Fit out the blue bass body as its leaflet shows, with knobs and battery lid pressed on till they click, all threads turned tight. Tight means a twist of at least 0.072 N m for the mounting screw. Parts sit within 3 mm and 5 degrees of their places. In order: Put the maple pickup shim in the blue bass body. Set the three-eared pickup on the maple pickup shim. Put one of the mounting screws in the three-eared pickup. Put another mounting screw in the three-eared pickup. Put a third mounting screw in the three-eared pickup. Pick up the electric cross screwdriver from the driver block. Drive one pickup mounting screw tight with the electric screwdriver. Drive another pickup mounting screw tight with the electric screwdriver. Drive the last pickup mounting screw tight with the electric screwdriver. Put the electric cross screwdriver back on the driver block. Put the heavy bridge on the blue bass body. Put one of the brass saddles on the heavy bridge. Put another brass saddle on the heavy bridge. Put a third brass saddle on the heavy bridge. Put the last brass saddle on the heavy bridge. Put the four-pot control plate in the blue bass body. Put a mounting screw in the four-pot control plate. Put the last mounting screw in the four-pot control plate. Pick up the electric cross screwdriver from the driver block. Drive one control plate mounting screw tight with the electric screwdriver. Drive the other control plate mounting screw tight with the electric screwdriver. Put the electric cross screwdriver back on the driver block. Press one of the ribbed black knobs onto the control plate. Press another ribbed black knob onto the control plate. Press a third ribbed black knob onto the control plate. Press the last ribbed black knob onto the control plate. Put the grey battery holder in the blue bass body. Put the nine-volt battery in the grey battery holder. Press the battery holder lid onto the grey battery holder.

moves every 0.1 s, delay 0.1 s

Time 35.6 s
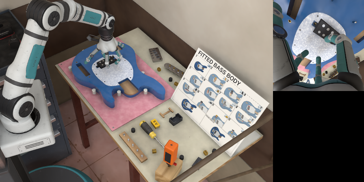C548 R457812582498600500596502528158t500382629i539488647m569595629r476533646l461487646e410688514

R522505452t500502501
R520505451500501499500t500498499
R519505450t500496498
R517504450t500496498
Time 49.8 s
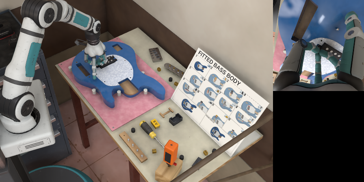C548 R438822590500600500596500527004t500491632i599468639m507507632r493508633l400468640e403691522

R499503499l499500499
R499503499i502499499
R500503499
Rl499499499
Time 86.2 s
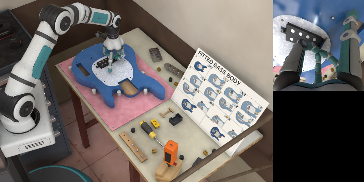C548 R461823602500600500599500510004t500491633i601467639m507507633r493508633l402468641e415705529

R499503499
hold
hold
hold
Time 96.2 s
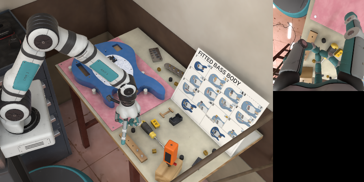C548 R481819499500600499600500509004t500491632i598468640m507508633r493508633l396466637e417679480

R488497551
R488497551
R489497550
R489497550
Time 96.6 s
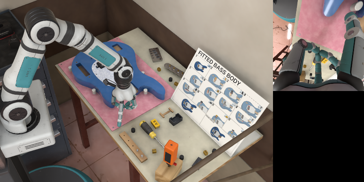C548 R476818519500600499600500509004t500491632i598468640m507508633r493508633l396466637e415680488

R489496550
R488496550
R488497550
R488497550
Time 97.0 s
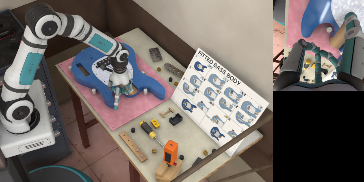C548 R472816541500600499600500509004t500491632i598468640m507508633r493508633l396466637e414682498

R489497550
R489496550
R488496550
R488496550
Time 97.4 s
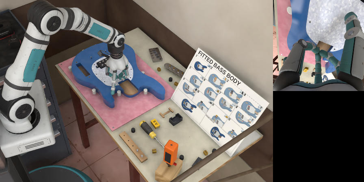C548 R467815564500600499600500509004t500491632i598468640m507508633r493508633l396466637e413687508

R488496550
R489497550m498498498
R489497550
R488497550
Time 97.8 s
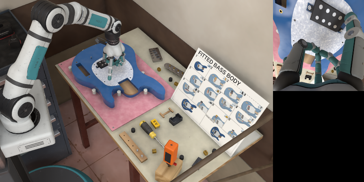C548 R462814587500600499600500509004t500491632i598468640m507508632r493508633l396466637e412694519

R488498548
R489501544
R493505531
R496508517
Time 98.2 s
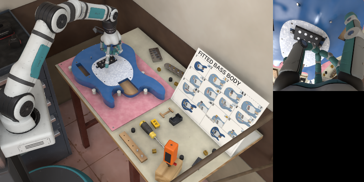C548 R458816607500600498600500509004t500491632i598468640m507508632r493508633l396466637e412703530

R498505507502499500500
hold
hold
hold
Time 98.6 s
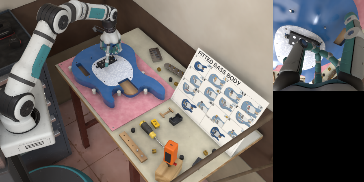C548 R458817608500600500599500510004t500491632i598468640m507508632r493508633l396466637e412705531

hold
hold
R500498497
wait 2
R499499499
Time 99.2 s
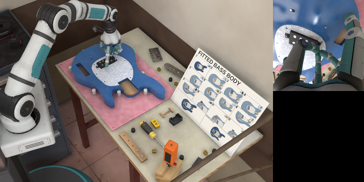C548 R458817608500600500599500510004t500491632i598468640m507508632r493508633l396466637e412705530

hold
hold
Rt500502499m497497497
hold
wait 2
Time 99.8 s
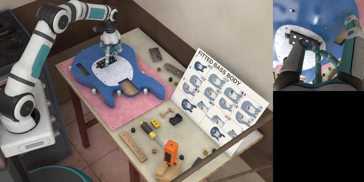C548 R458817608500600500599500510004t500491633i598468640m507508632r493508633l396466637e412705530

R499506499
R499512498
R499511498
R499506499
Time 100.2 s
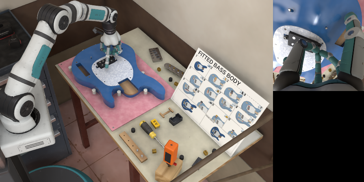C548 R457821608500600500599500510004t500491633i598468640m507508632r493508633l396466637e413706531

R499504499
R499503499
R500503499
R500503499
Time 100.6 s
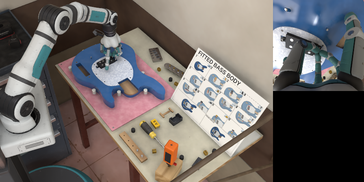C548 R457823608500600500599500510004t500491633i598468640m507508632r493508633l396466637e413707532

hold
hold
hold
hold
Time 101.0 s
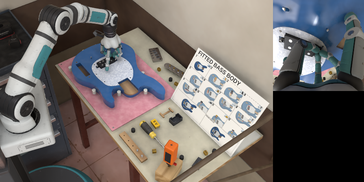C548 R457824608500600500599500510004t500491633i598468640m507508632r493508633l396466637e413708532

hold
Rt500501499m499499499r501499499
Rt500500499m500499500r500499500
Rt500499500m500501500r500501500
Rm501501500r500501500
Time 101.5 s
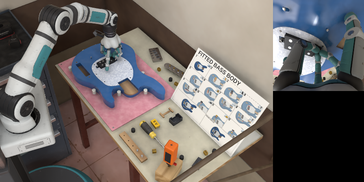C548 R457824608500600500599500510004t500491632i598468640m507508632r492507633l396466637e413708532

Rt500497501i502499499m501502500r499502500
Rt500494500i508497495m503505500r498505500l495498496
Rt500493500i511496492m503505500r497505500
Ri510497492m502504500r498504500
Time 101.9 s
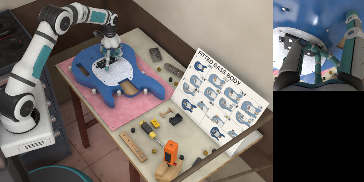C548 R457824608500600500599500510014t500485633i604466636m509512632r491511633l394465635e413708532

Ri508498494l496499496
Rl496499496
Ri503499497r500501500
Rl495498495
hold
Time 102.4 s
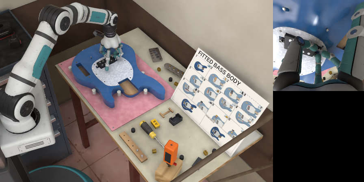C548 R457824608500600500599500510018t500483633i612464630m510513632r490514633l393465634e413708532

hold
R500488495500501500500
R502477488l498500498
R505474472500503500500
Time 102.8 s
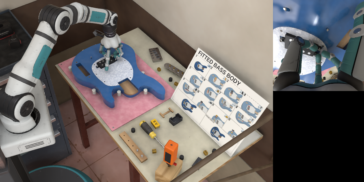C548 R458820607500600500600500509018t500483633i612464629m510513632r490514633l392464633e413704530

R508478456500505500500l495499496
R511482448500506500500
R512485446499506500500
R511487446499505500500
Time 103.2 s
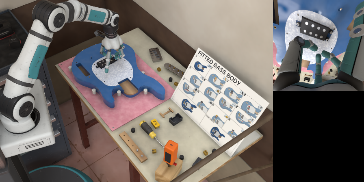C548 R463811585500600500600500501018t500483633i612464629m510513632r490514633l389464631e412691517

R511488447500505500500
R511487447500506500500l498499498
R511487446499506500500
R511488446499506500500
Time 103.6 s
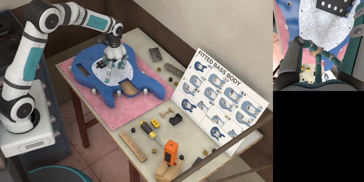C548 R467807564500600501600500493018t500483633i612464629m510513632r490514633l388464630e410682503

R512488446499506500500
R512487446499505500500
R511487446499505500500
R511488446500506500500
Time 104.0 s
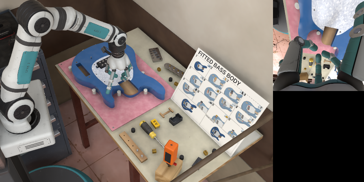C548 R473801538500600500599500484018t500483633i612464629m510513632r490514633l387463629e406677491

R511488447500506500500
R512487447499506500500
R512487446499506500500
R511488446499506500500
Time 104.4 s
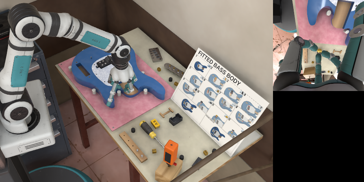C548 R478796515500600501597501475018t500483633i612464629m510513632r490514633l387463629e403673481

R511488446499505500500
R511487446499505500500
R511488446499506500500
R511488446499506500500
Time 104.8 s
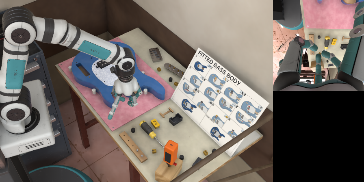C548 R482791494499600500595501468018t500483633i612464629m510513632r490514633l387463629e400672474

R512488446500506499500
R512488447500506499500
R511487447499506500500
R511488446499505500500
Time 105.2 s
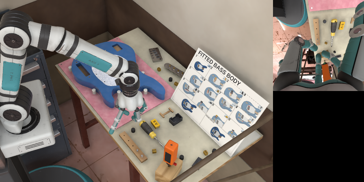C548 R487786471500600501591500459018t500483633i612464629m510513632r490514633l387463629e400672468

R511488446499505500500
R511488447499506500500
R511488447499506500500
R511488447499506500500
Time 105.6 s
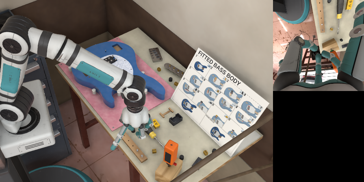C548 R492781447500600501588500452018t500483633i612464629m510513632r490514633l387463629e404673463

R511488448499506500500
R509490455499505500500
R507492465500504500500
R504495481
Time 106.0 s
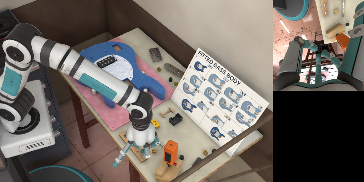C548 R497777426499600500583501445018t500483633i612464629m510513632r490514633l387463629e409676457

R500498494
hold
hold
hold
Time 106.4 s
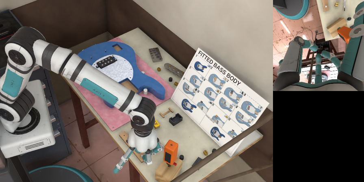C548 R498776423499600501583501444018t500483633i612464629m510513632r490514633l387463629e409676456

hold
R499499501
hold
R499500501
hold
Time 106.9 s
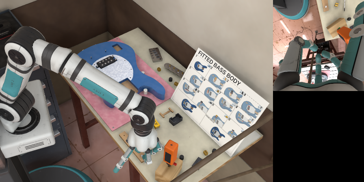C548 R498776423500600500583501444018t500483633i612464629m510513632r490514633l387463629e409676456

hold
hold
B503500500
B512501500
B524503500
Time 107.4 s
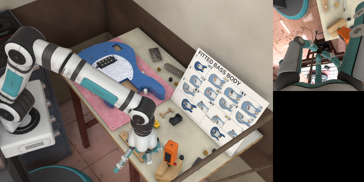C548 R499776424500600501583500444018t500483633i612464629m510513632r490514633l387463629e411676457

B535504500
R502500502499500500500 B541505500
B544505500
B542505500
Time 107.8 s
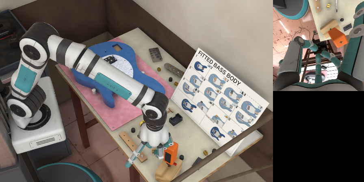C548 R513776431500600500583500444018t500483633i612464629m510513632r490514633l387463629e426676465

B536505500
B527504500
B515502500
hold
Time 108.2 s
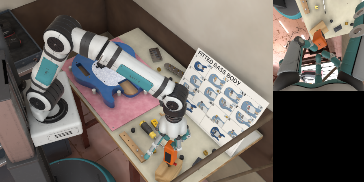C548 R526776438500600500583500444018t500483633i612464629m510513632r490514633l387463629e437675471

hold
hold
hold
hold
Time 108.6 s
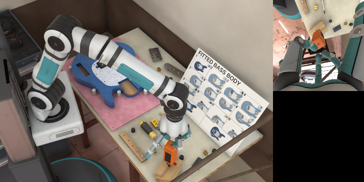C548 R525776437500600500583500444018t500483633i612464629m510513632r490514633l387463629e437676470

hold
hold
hold
R499499499
hold
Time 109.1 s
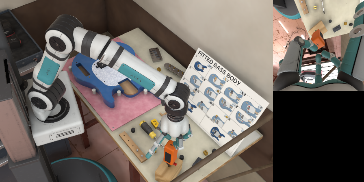C548 R526776437500600500583500444018t500483633i612464629m510513632r490514633l387463629e437676470

R499499499
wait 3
Rt500491507i497501504m505507507r495507507l504501504
Rt500472515i488504510m518525517r482525516l512504510
Rt500446516i479507515m530542517r470541516l521507515
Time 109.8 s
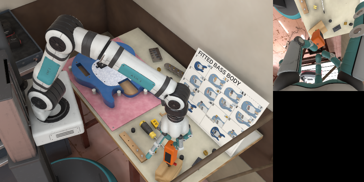C548 R526776437500600500583500444038t500473641i609465632m516521640r484521641l391464633e437676470

Rt500441507i477507514m536550507r464550507l523508514
Rt500458499i483505509m527538498r473538498
Rt500477496l509503504
hold
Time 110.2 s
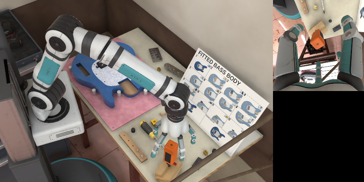C548 R526776437500600500583500444157t500414648i587472646m551570648r449570648l413472646e437676470

hold
Rr499501500
Rt500508501i495502501m497496501r504494502l504501501
Rt500514504i484505505m491487505r510486505l515505505
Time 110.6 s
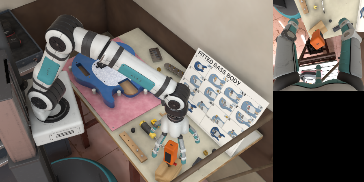C548 R526776437500600500583500444158t500411647i585472647m552572647r448572647l415473647e437676470

Rt500513503i484505504m491487504l515505504
Rt500512502i485505503m492488503r508489503l514504503
Rt500508501i490503501m495493501r505492501l509503501
Rt500508500i492503500m495494500r504494500l508502500
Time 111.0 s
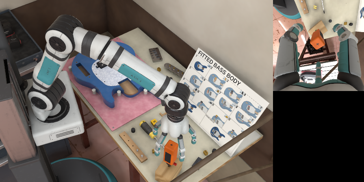C548 R526776437500600500583500444130t500427651i568478651m543559651r458559651l430477651e437676470

Rt500508500i493503500m496495500r504495500l507502500
Rt500508499i493502499m496495499r504495499l507502499
Rt500510498i494502499m496495499r504495499l507502499
Rt500511498i494502499m496495499r503496499l506502499
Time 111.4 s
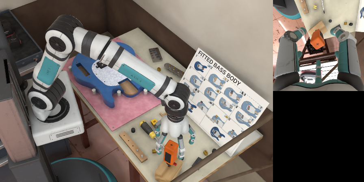C548 R526776437500600500583500444112t500437650i559481650m538552651r463551651l439480650e437676470

Rt500510496i494502498m496495498r503496498l506502498
Rt500507498i494502498m497495498r503496498l506502498
Ri495502498m497495498r503495498l506502498
Rt500501500i496501498m497495498r504495498l505502498
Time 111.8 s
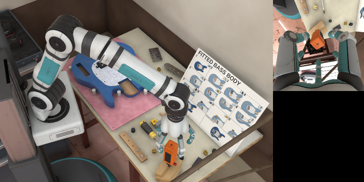C548 R526776437500600500583500444094t500449647i552483648m533546649r467546649l447483648e437676470

hold
Rm498498499
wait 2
Rt500501500r500499500
Rt500505499i493502499m496494499r504494499l507502499
Rt500501500i499501500m499499500r501499500l501500500
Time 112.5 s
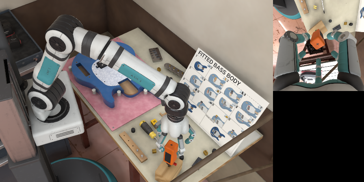C548 R526776437500600500583500444086t500450647i548484647m530542647r470541647l451484647e437676470

Rt500503499i496502499m498496499r503496499l504501499
Rt500499500i501500500m501501500r499501500l499500500
hold
Ri502499501
R498504500t500503500i497501500m498498500r502497500l503501500
R497514501t500504500i496501500m497496500r503496500l504501500
